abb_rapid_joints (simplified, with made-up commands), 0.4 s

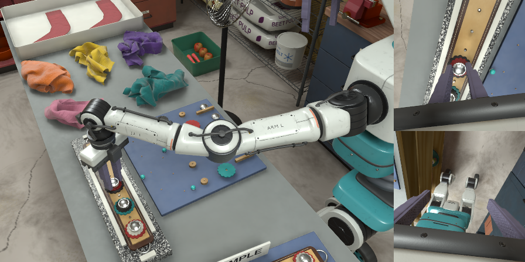R joints 118 22 -96 74 -47 105 -122, 425 -85 280, -29 12 -95, -2 -99 -12, 128. L joints 70 71 -48 34 68 -97 -19, 377 739 62, 0 0 -100, 37 -93 0, 28. Torso joints 356. Base. Camera -301 909 923, 59 -40 -71, -56 -83 0
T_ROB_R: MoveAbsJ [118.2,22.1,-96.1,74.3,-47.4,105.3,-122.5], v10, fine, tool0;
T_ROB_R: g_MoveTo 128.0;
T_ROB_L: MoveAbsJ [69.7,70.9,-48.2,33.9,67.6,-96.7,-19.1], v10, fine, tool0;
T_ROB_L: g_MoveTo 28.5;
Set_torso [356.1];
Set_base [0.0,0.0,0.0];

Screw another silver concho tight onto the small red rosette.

T_ROB_L: MoveAbsJ [69.6,70.9,-48.7,34.4,67.8,-96.5,-69.8], v10, fine, tool0;
T_ROB_L: g_MoveTo 0.4;
